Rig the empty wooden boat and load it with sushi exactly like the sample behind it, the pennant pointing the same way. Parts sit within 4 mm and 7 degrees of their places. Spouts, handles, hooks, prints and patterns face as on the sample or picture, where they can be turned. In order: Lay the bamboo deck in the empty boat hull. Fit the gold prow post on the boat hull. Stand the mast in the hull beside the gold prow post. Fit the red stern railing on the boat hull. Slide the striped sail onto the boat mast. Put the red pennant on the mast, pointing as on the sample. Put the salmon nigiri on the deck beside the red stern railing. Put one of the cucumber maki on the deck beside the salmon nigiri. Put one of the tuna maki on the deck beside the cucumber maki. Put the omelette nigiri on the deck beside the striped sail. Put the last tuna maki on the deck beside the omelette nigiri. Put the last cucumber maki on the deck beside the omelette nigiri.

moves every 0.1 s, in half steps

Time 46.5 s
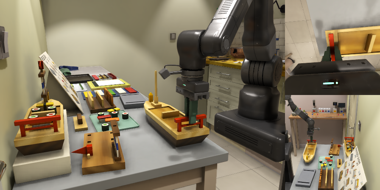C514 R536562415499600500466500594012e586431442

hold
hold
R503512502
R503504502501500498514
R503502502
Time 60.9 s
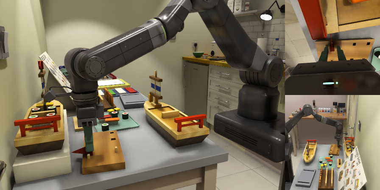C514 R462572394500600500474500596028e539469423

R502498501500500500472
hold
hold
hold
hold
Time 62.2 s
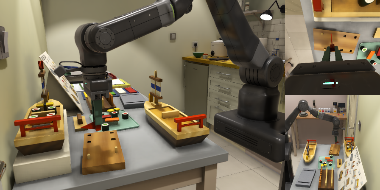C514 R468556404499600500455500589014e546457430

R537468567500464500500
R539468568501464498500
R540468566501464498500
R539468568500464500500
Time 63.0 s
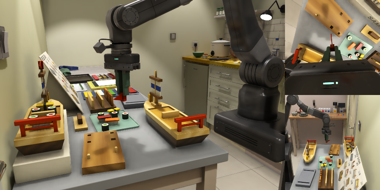C514 R484542432500600500415500553014e563439447

R539468568500464500500
R540468566502466501500
R540468566502466501500
R540468566501464498500
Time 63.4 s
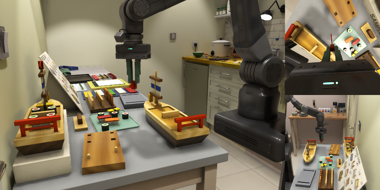C514 R493536447499600500404499529014e573433455

R539468568501464498500
R539468568500464500500
R540468566500464500500
R540470566501464498500
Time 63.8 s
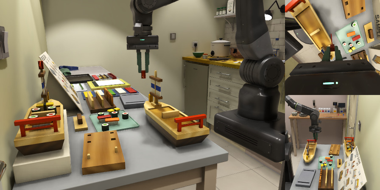C514 R501529461500600500400500502014e583428462

R538470565503464499500
R539470568502464501500
R538472565500464500500
R537478562500468500500
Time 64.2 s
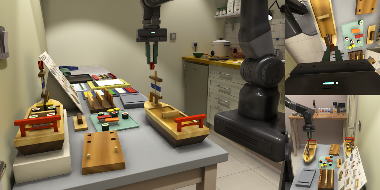C514 R509523475500600500403500476014e592426466

R526492546500476500500
R517504529500484500500
R509508512
hold
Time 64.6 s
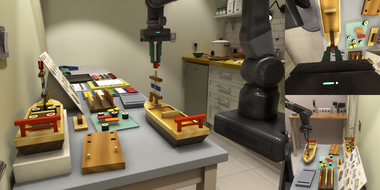C514 R512523480500600500406500466014e595425468

hold
hold
R502502501
R500508500
R500516500
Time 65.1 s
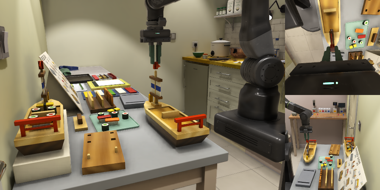C514 R512525480500600500406500466014e595425468

R502520501
R502522501
R502520501
R502516501
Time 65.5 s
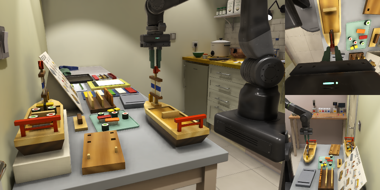C514 R512529480500600500406500467014e593426468

R502512501502498501500
R502508501
R502504501500500500500
hold
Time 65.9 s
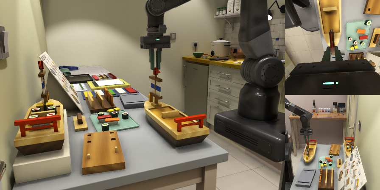C514 R512530480500600500406500466014e592426468

hold
R502502501
R502500501500500500514
hold
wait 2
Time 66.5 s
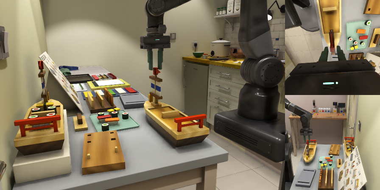C514 R512530480500600500406500466028e592426468

R502496501
R502480501
R502462501500502500500
R492460498500512500500
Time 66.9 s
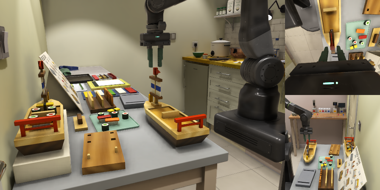C514 R512526480500600500406500466028e594426468

R482468491500524500507
R473482486500534500500
R471494487500538500500
R469502486500538500500
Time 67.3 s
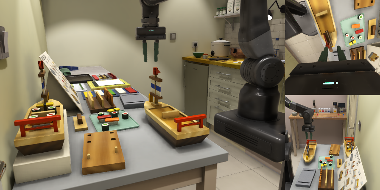C514 R507522477500600500401500489035e591426467

R469508486500538500500
R472518485500538500500
R471526487499538502500
R471534487499538502500
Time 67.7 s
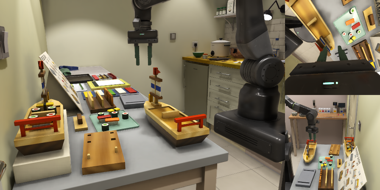C514 R499526474500600501402500517035e583428466

R469540486499538502500
R470542484500536500500
R472544485500536500500
R471546487500538500500
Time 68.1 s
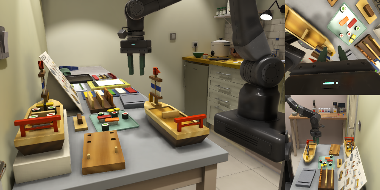C514 R492535471500600501410500544035e574431464

R471546487499538502500
R471546487499538502500
R472544485499538502500
R470546484500538500500
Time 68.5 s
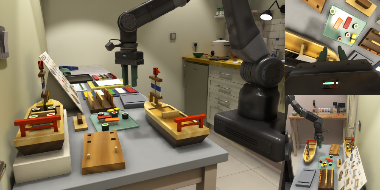C514 R486545468500600500427500568035e564436462

R470546484500538500500
R469546486499538502500
R471544487499538502500
R471544487500538500500
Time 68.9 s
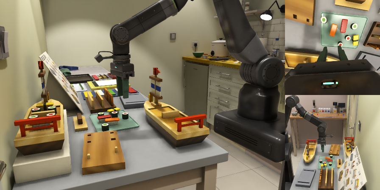C514 R479555464500600500449500586035e554442460

R469546486500538500500
R472550485500536500500
R473550486499534502500
R480546490499526502500
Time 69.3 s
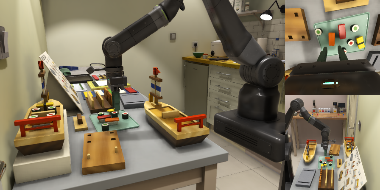C514 R472566461500600500474500597035e544449457

R487536495499516502500
R497520498500508500500
hold
hold
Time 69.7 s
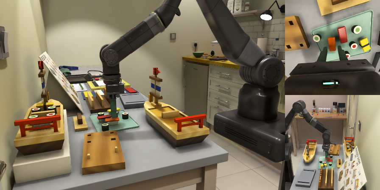C514 R470571461500600500482500598035e541453456

hold
R503516499
R503530499
R503534499
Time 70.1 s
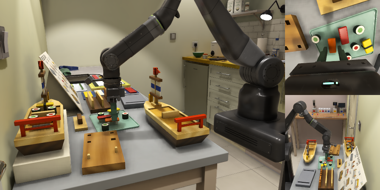C514 R470576460500600500482500598035e539454456

R502526501
R502516501
hold
hold
R502496501500500500488
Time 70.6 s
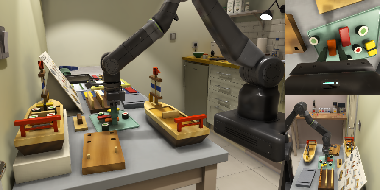C514 R470579460500600500482500598035e537456456

hold
hold
hold
hold
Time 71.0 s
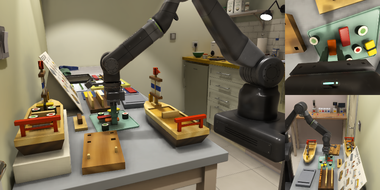C514 R470578461500600500482500598025e538456456

R503500499
R503498499
R503486499
R505472499
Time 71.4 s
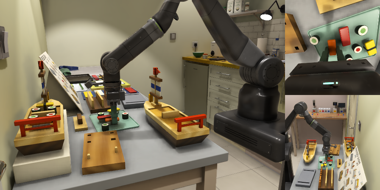C514 R470577460500600500482500598024e538455456

R522462490499498502500
R543458479499496502500
R563460468500496500500
R578464460500494500500
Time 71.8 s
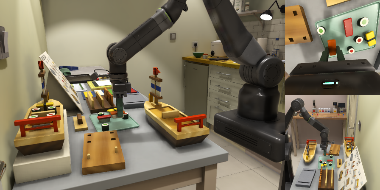C514 R478569456500600500480500598024e547448454

R587468456500494500500
R590470456500494500500
R587474456501494498500
R587474456501494498500
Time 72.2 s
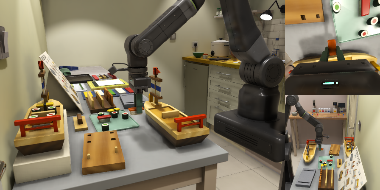C514 R497563446499600500475499597024e562438451

R587474456500494500500
R587474456498494499500
R589478457498494499500
R589484457500492500500
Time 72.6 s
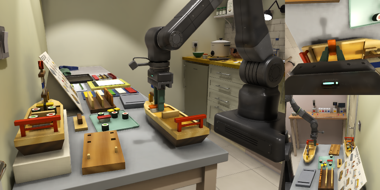C514 R515558436499600500471500596024e578432450

R587492456500492500500
R580502460498494499500
R556514473
R530520485
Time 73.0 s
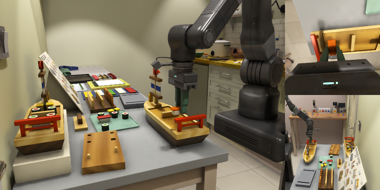C514 R531558428499600500467499594024e587429449

R512514496
R504504500
hold
R501498503500498500500
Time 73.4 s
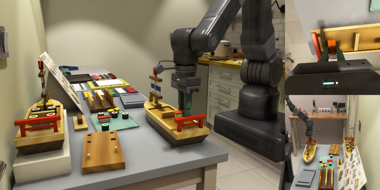C514 R533560427499600500467500594024e587429448

hold
hold
R503516502
R506532501500502500500
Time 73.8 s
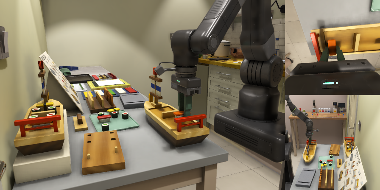C514 R533563427500600500466500594024e586429448

R505534503
R503526502500500500505
R501514503
hold
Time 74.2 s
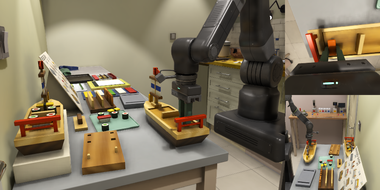C514 R533567427500600500467500594027e582431444

hold
hold
hold
R502472501
R496450502
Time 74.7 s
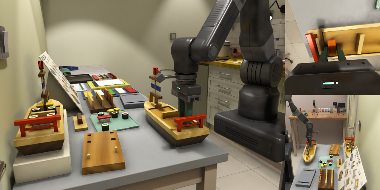C514 R533565427500600500467500594029e583431445

R464454513
R426476523500500500507
R400498526
R396510529
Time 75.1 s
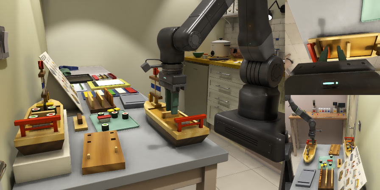C514 R520559431500600500467500594036e579431448

R395514531
R395516531
R396516529
R396516529
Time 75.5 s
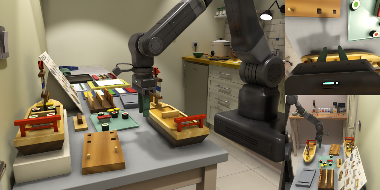C514 R497563437500600500467500594036e562439447

R396516529
R396516529
R396520529
R405522527
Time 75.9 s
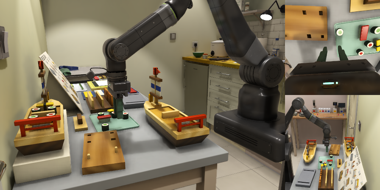C514 R474567443500600500467500594036e546450448

R432524520
R461524511
R485514505
hold
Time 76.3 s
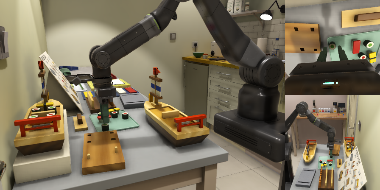C514 R464572446500600500467500594036e538457449

R502498501
hold
R502502501
R503514499
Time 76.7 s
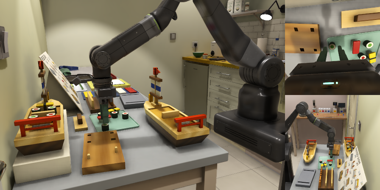C514 R464572446500600500467500594036e538457449

R503528499
R501530498
R500524500
R502514501
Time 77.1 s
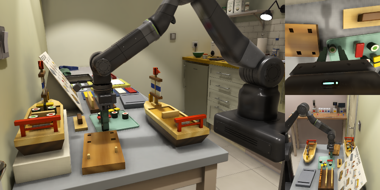C514 R463578446500600500467500594036e535460448

hold
hold
R502498501500498500488
hold
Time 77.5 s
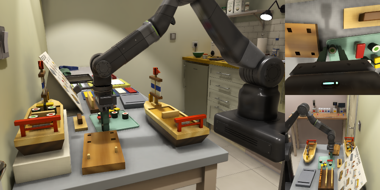C514 R464579446500600500466500594036e535460448

hold
hold
hold
hold
R502496501
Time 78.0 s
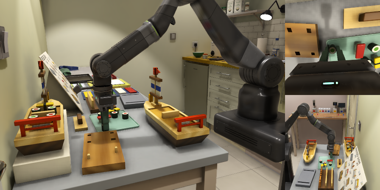C514 R464579446500600500466500594025e535460448

R502484501
R504472500
R523462497
R546456493
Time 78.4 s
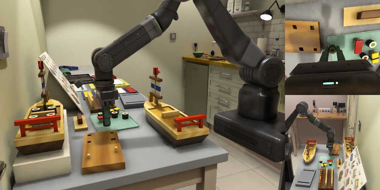C514 R467573446500600500466500594024e538457449

R570456488
R585460486
R594464487
R594466487
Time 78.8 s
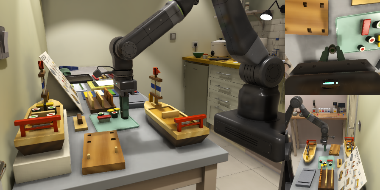C514 R485564443499600500466499594024e552445449

R595468485
R595470485
R597472486
R597476486
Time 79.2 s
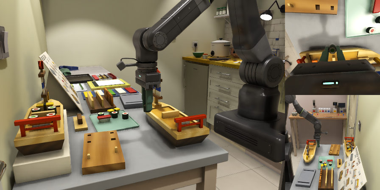C514 R505558439499600500466499594024e569435450

R594486487
R587498487
R562512490
R534520497
